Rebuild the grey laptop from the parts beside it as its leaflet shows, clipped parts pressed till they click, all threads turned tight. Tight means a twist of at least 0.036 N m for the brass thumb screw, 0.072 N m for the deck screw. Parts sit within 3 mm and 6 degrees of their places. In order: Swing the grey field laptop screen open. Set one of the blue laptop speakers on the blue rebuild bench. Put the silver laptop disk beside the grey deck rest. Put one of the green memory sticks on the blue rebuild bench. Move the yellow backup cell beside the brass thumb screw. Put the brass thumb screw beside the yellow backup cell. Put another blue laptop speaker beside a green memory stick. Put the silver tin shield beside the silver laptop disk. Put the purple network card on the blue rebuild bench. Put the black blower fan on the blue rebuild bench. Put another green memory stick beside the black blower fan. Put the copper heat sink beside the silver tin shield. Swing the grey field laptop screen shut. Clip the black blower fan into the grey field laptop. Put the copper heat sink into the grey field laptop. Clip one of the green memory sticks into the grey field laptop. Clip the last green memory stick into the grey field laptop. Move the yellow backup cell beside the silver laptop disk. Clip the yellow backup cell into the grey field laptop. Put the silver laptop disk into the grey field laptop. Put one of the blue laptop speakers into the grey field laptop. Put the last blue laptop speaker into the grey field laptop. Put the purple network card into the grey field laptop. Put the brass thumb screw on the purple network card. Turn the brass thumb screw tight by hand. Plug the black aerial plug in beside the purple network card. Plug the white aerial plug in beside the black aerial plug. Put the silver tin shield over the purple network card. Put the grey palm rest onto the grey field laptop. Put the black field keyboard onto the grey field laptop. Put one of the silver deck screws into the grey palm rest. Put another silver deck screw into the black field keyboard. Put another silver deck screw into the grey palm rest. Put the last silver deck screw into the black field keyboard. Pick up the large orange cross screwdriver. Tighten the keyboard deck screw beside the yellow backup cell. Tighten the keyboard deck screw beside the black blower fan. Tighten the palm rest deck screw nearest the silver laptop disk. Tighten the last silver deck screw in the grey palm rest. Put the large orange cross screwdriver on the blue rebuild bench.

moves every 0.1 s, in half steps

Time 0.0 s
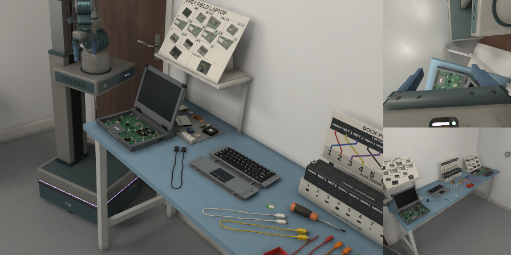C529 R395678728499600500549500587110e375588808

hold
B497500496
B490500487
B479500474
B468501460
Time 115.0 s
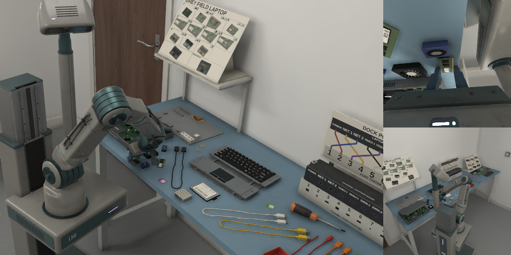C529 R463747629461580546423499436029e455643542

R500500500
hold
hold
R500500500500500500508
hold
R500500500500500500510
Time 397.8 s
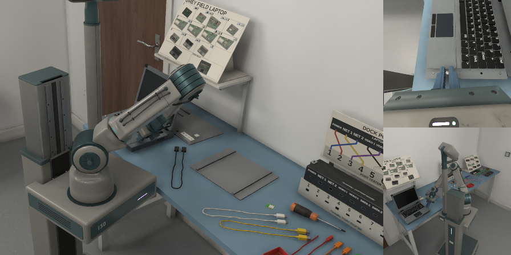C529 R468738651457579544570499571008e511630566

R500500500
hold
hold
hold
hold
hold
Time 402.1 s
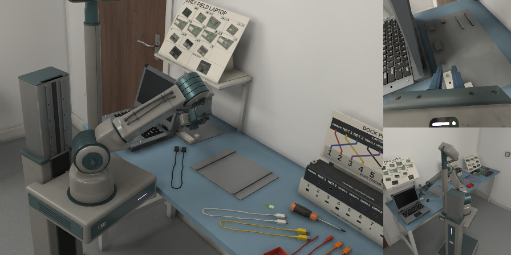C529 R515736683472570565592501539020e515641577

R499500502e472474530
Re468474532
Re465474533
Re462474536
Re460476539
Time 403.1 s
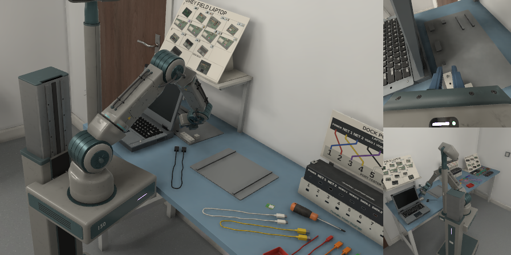C529 R515736684472570565592500539020e494631597

Re490498510
hold
hold
R498510499502502501495
R499522497
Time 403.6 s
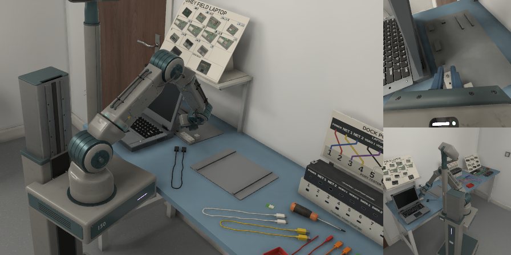C529 R515737683472570566592501538015e493631598

R499530497500504500500
R500530500
R500522500
R501514498
hold
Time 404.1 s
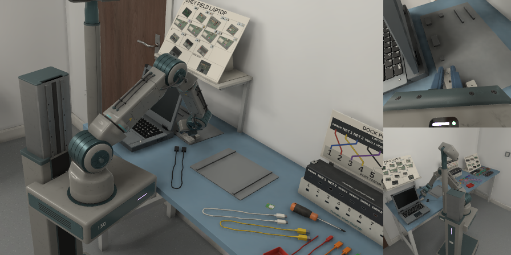C529 R515743683473570566593500537015e496634599

R500502500500500500485
hold
hold
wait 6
R500496500
R498488499
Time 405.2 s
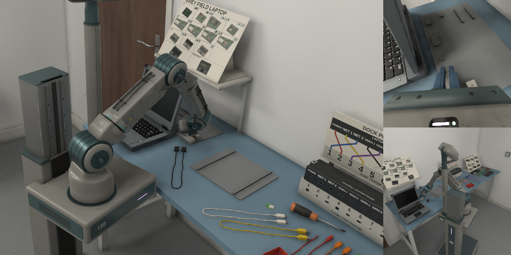C529 R515742683473570566593501537008e496634599

R497470496
R495454488500496500500
R485450466501486498500
R470460444501476498500
R442476433501468498500e482464474
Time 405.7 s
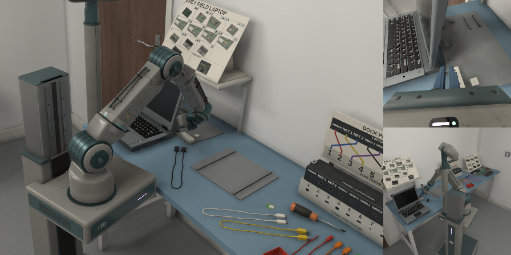C529 R511732675467570563588499548008e493626594

R413492430500462500500e481470480
R395502441500462500500e480476486
R398504454500466500500e481482494
R420504471499474502500e486488501
R450506483499484502500e494496503
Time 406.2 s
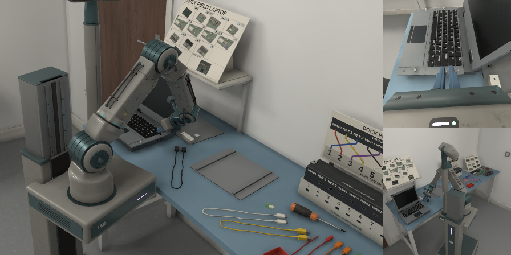C529 R488732662450570551571499570008e488620590

R477504492e498500503
Re499502502
hold
hold
R499500502
R496504503
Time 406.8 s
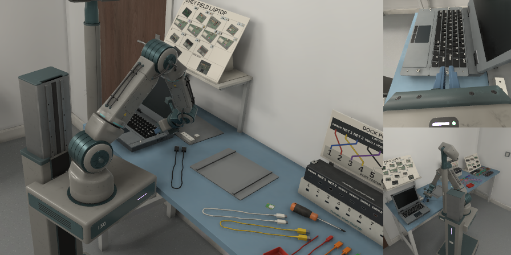C529 R486733662449570550570500571008e487619591

R493506505
R492506507
R492506507
R493506505
R494506506
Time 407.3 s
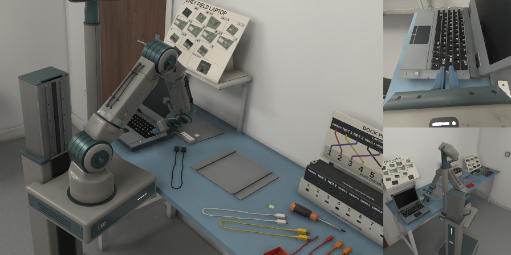C529 R484734664449570550570500572008e487620592

R496508503
R497510501
R500512500
R500512500
R500512500
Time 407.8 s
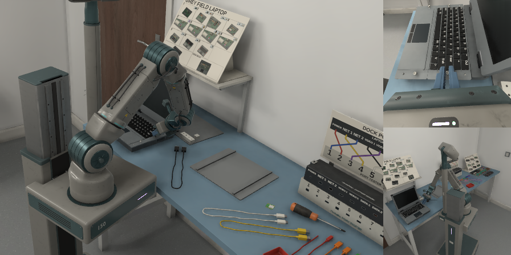C529 R483737664449570550570500571008e489622593

R500510500
R500506500
R500500500
hold
hold
hold
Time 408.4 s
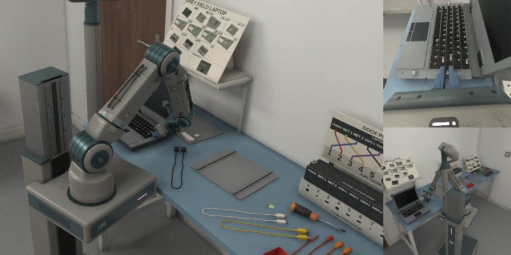C529 R483738664449569550570500571008e489623593

hold
hold
R500500500500500500510
R500500500500500500506
hold
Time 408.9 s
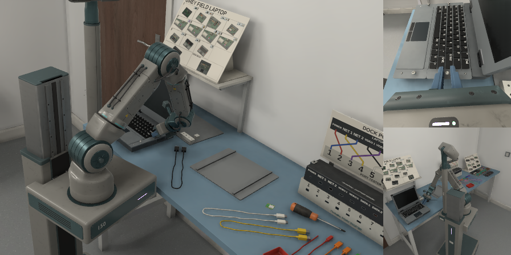C529 R484738664449570550570500571014e489623593

hold
R498498499
R498492499
R501482498
R512468491497500496500
R526460478495500493538
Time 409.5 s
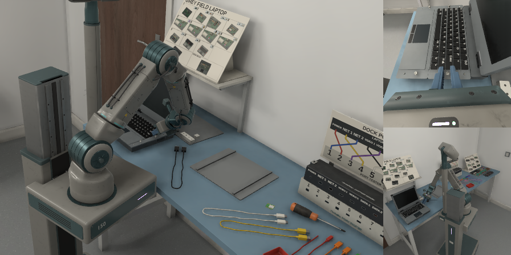C529 R484735663450570550570499571014e487620592

R554466457489498487500
R583482434484498480500
R604496421482498474500
R613502414481498473500
R616506412479498472500e495494493
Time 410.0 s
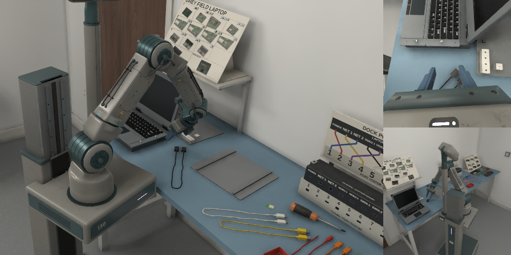C529 R506730646463584539569496573052e484614585

R617506410477496471500
R616506409477496471500
R618504408477498471500
R618504408477498471500
R617504410477496471500
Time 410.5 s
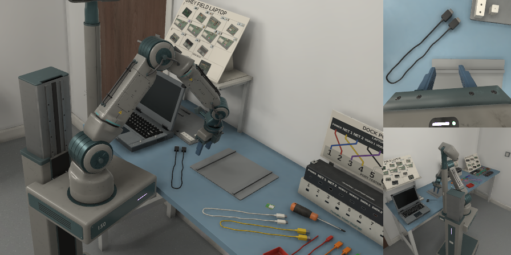C529 R538731622486597520565494575052e486615584

R618504408477496471500
R620504409477496471500e521520512
R620502409477496471500
R617502410476498470500
R618502408476498470500
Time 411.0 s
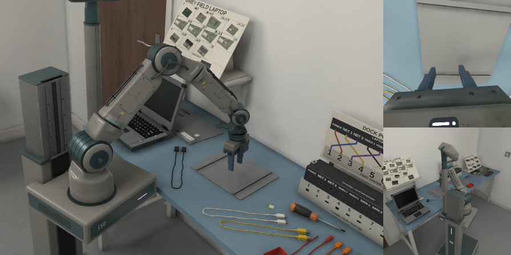C529 R569731598511599499561494579052e492620585

R617500410477496471500
R620500409476496473500
R618500408476498473500
R617500410475498472500
R617498410475498472500
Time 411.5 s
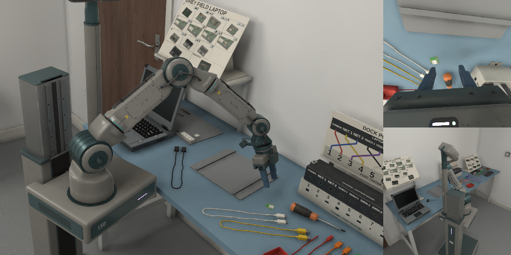C529 R600730573535591479558497582052e503632586

R613502414478496474500
R601510422480496475500
R574526443485498482500
R544540467491500488500
R520540486495500493500
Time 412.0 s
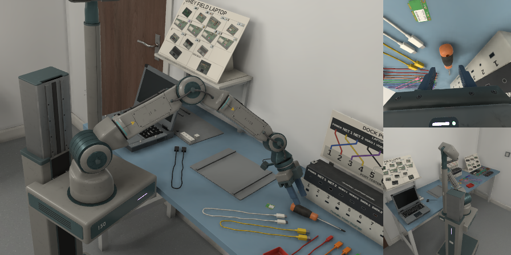C529 R622735556550580466556500583052e515648585

R507532495
R502518501
hold
hold
hold
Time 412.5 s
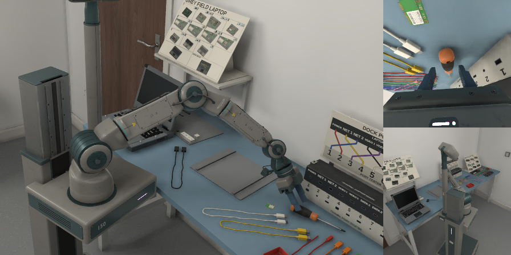C529 R623739556551579466556500583052e516651586

R500508500500498500494
R503518499
R505528498
R504530500
R502524501
